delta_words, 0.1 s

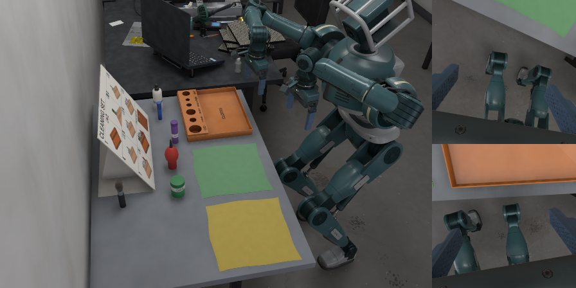R 167 938 1409, 0 100 0, -37 0 93, 110. L 288 860 1108, 0 100 0, -37 0 93, 110. Base. Camera 1107, 1 67 75, 100 -2 0

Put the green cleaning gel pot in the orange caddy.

R right 0 L right 0 B531532488
